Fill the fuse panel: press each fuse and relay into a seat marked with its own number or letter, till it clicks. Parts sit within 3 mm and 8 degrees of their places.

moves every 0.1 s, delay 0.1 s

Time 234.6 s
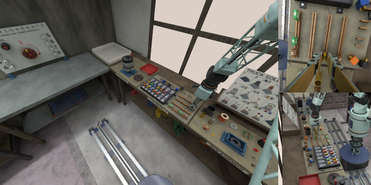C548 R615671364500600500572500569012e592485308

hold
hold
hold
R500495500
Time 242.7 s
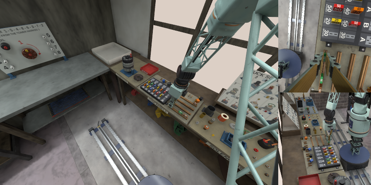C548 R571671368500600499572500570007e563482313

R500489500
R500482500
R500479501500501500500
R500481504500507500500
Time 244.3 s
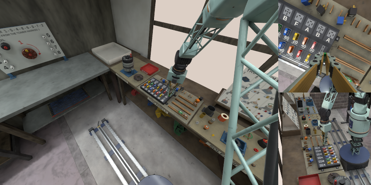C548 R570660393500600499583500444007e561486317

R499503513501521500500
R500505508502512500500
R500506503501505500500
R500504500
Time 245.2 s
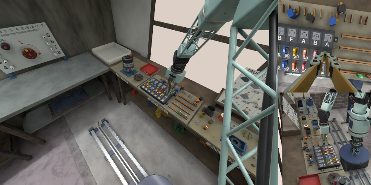C548 R570662397500600500569500428007e561489320

R500505500
R500508499
R500510500
R500511500
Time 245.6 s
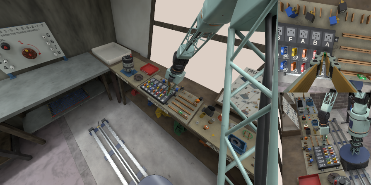C548 R569665397500600500570500428007e561490321

R500512500
R500512500
R500511500
hold
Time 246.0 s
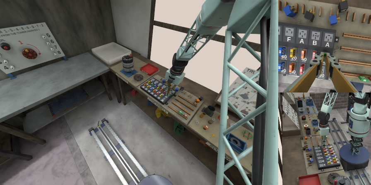C548 R570667397500600500570500428007e561492322

hold
R500504500
R500500500500500500515
R500499500
hold
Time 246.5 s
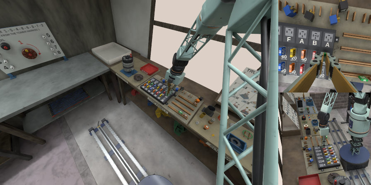C548 R570667397500600500570500428007e561491322

hold
hold
hold
R500499500
R500495500
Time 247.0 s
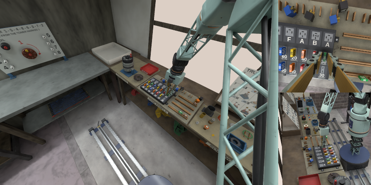C548 R570667397500600500570500428023e561491322

R500490500
R500485499
R500483498500499500500
R502487493500493500500
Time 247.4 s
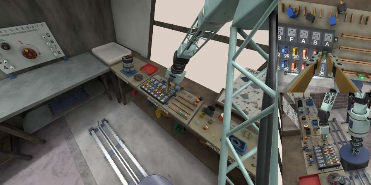C548 R570661397500600500570500429023e561488319

R505493487500486500500
R509498478500478500500
R511499471500472500500
R513500467500468500500
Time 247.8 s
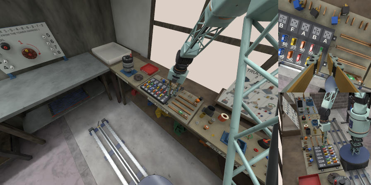C548 R573659388500600501588501453023e563483313

R513500465499465500500
R513499464499464499500
R514500463499464499500
R514500464498465499500
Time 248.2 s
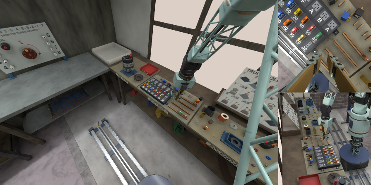C548 R578659375500600502600500498023e566478308

R513500464498465500500
R513501465498465500500
R513502467499467499500
R510506473498473499500
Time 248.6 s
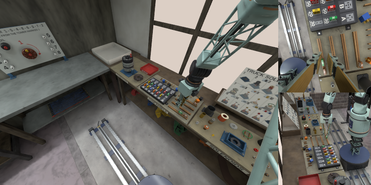C548 R584659359499600501588500548023e570473301

R507510479498479499500
R505511488498488500500
R502508495499495500500
R500504499
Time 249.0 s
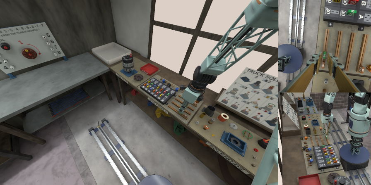C548 R586663352499600500572500569023e573473300

hold
R500501500
hold
hold
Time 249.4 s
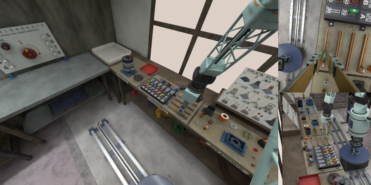C548 R586664351500600500572500570022e573473301

hold
R501504500
R501509500
R500513500
R500514500
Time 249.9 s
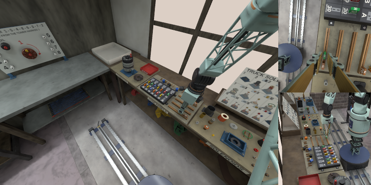C548 R587666351500600500572501569023e574475302

R500511500
R500507500500500500478
hold
R500501500
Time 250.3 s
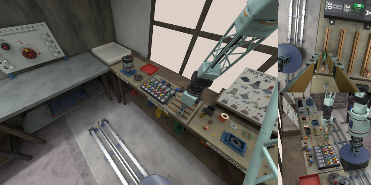C548 R587671351500600499572501569022e575478306

hold
R500500500
hold
R500499500
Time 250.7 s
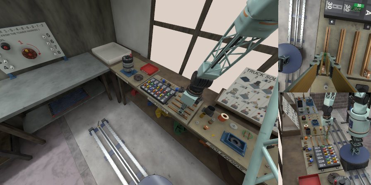C548 R587671351500600500572501569007e575478306

R500495500
R500489500
R500482500
R499479501500501500500
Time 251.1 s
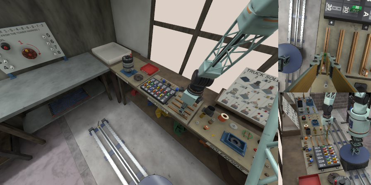C548 R587667351500600500572500569007e574476304

R496480505500507500500
R492486511499514500500
R487493518499522500500
R482498523500528500500
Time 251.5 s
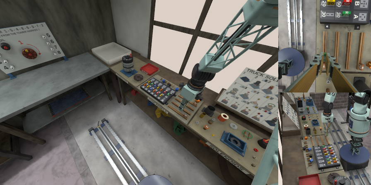C548 R583660356500600499584500554007e570472300

R479500526501532500500
R478501527501534500500
R478500528501536501500
R478500528501536501500
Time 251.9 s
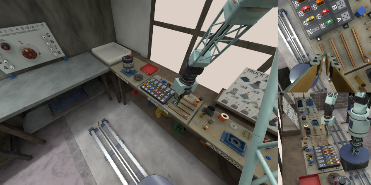C548 R575660366501600499599499513007e565475304

R478500528501536501500
R478501528501535501500
R479501527501534500500
R480500525502533500500
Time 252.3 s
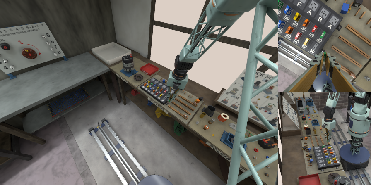C548 R565660379500600498589499455007e558480311

R483501522502528500500
R487503516501521501500
R492505510501512501500
R497506504501505501500
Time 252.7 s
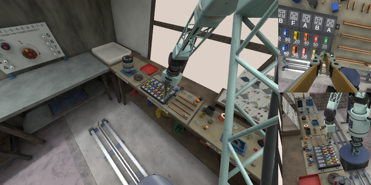C548 R559661386500600499570499429007e554483315

R500504501
hold
hold
R500501499
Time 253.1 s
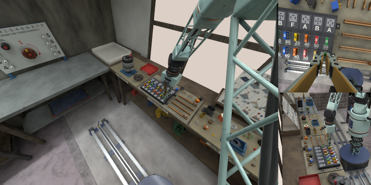C548 R559662387500600500569500428007e555484315

R500503499
R500506500
R500508500
R500510500
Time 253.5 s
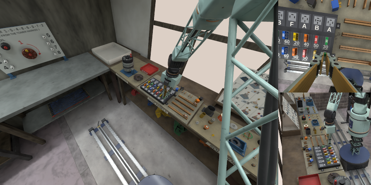C548 R559664387499600499570500428007e555485316

R500512500
R500512500
R500512500
R500510500500500500500
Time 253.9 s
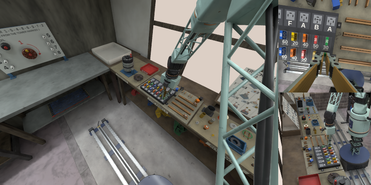C548 R559667387500600500570500428007e555486318

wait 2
R500505500
R500500500500500500515
R500499500
hold
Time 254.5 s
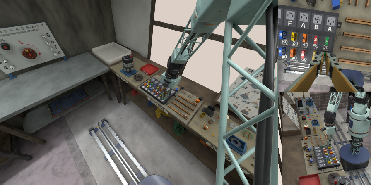C548 R559667387500600500570500428007e555486318

hold
R500499500
R500494499
R501489500
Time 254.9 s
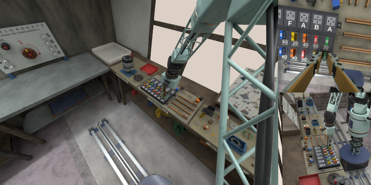C548 R559666387500600500570500428023e555486317

R503483502500502500500
R507481506500506500519
R516484513500514499500
R526490521501522498500
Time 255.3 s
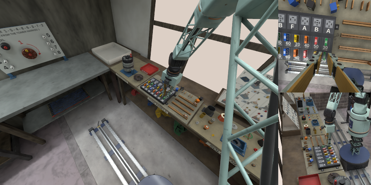C548 R560660388500600500567500425023e555483314

R535497527501529498500
R541500531501533497500
R544501534501535497500
R543501534502536497500
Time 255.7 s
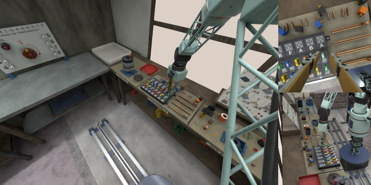C548 R574657398503600500532499405042e562487318

R542504533502535496500
R540508532502533496500
R534513527502528496500
R527515520502521496500
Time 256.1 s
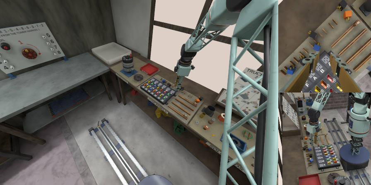C548 R594659414506600498475499403041e572500328

R515514512502512497500
R506511506502505498500
hold
hold
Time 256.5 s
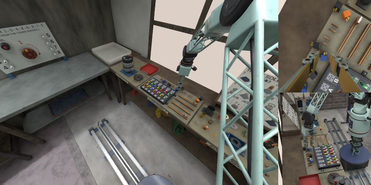C548 R600664418507600497459500409042e574505331

R499500500
hold
hold
hold
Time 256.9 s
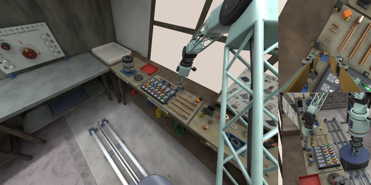C548 R600665418508600498460502408042e574505331

R500504500500501498500
R499509500499502497500
R499513500
R500513500
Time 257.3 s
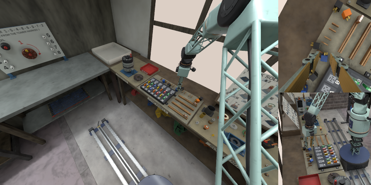C548 R599666419510599498459502409042e573506332

R500510500500500499500
R500506500500500499460
R500503500
hold
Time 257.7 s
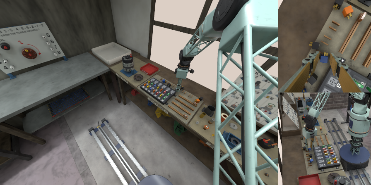C548 R599671419512599497458502409041e573509334

hold
hold
hold
R500499500
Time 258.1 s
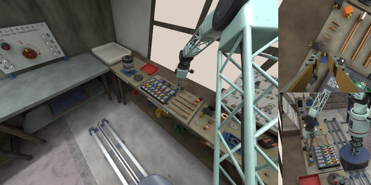C548 R599671419512599497458502409026e573509334

R500494500
R500488500
R500482500
R499479500499499501500
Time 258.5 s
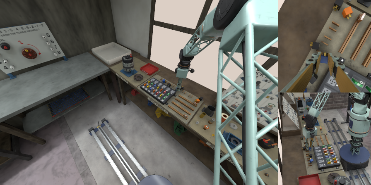C548 R599668419512599497458503409026e572507333

R493479498499494501500
R485483496500488502500
R475491493500481503500
R469497491499475505500
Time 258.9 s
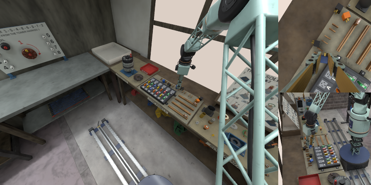C548 R595660417510599499470502405026e569500328

R465500490498472506500
R465500491499472506500
R470502493499476506500
R477502494499482505500
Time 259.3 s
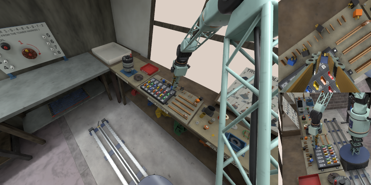C548 R582660414505600501506500400026e565496326

R486505497499489504500
R494506498
R499507500500499501500
R500507500
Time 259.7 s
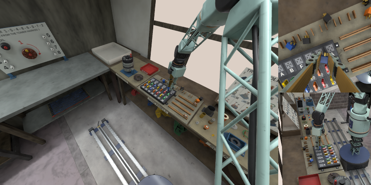C548 R575661412501600500524500403026e564496326

R500505500
R500504500
hold
hold
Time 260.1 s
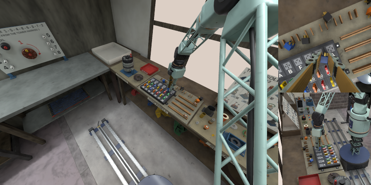C548 R575664412500600500524500403026e564498327

hold
R500500500500500500515
hold
hold
hold
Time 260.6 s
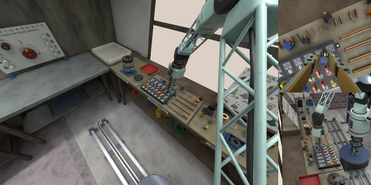C548 R575664412500600500524500403042e564498327

R500497500
R500492500
R498486499501500496500
R494482498502500489500
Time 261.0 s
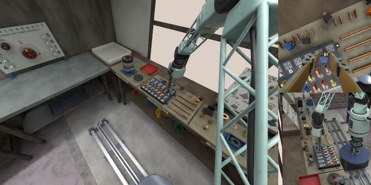C548 R575662412500600500524500403042e564497326

R490482497504500483500
R489487498505500480500
R490493498504500479500
R491499499504500481500
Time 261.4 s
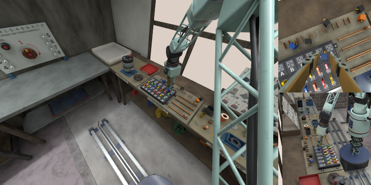C548 R572655411520598506524501403042e552490322

R492503499504500484500
R495505499502500490500
R497506501
R500505500
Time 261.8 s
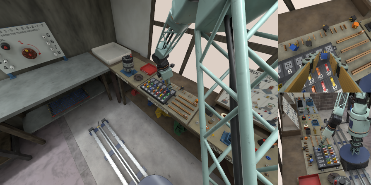C548 R569656410540591511524501403042e541491322

hold
hold
hold
R500503500
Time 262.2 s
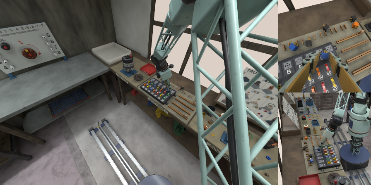C548 R569657410541591510524500403042e540492323

R500507500
R500512501500499499500
R500514500
R500514500
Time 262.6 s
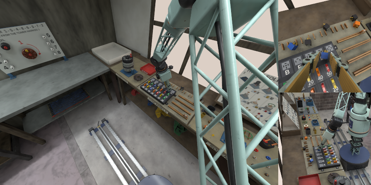C548 R569661411541591510525500403042e539494325

R501513500
R500510500
R500506500501500501460
R500502500501500501460
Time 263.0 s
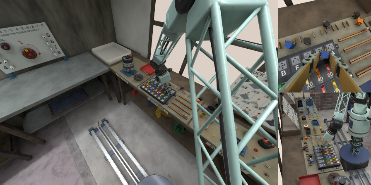C548 R569666410541590510525500403042e539497327

R500500500500500500460
hold
hold
hold
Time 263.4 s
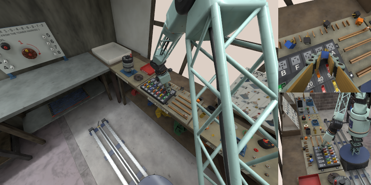C548 R569666410541591511525500403027e539497328

R500499500
R500495500
R500489501501501502500
R498483505502504507500
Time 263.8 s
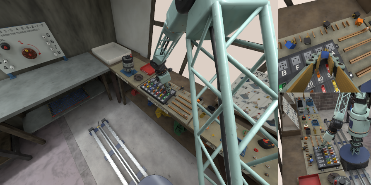C548 R569665410541591511525500403026e539497327

R496481509503507513500
R494486513504509519500
R493491515506510521500
R494495515506510522500
